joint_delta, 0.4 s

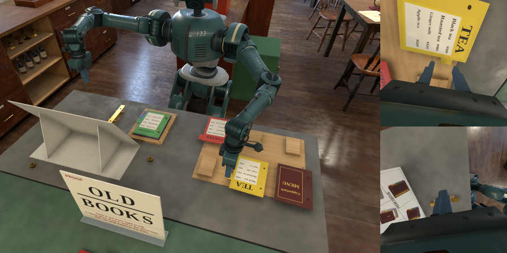R joints 114 63 -106 93 -79 95 -70, 467 -370 173, -1 0 -100, -99 -14 1, 0. L joints 81 43 -79 54 82 -91 -74, 585 388 51, -1 0 -100, 100 9 -1, 44. Torso joints 344. Base. Camera 1203 509 820, -67 -31 -67, -42 91 1

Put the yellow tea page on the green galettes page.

L476491500485490531500500 B500500500
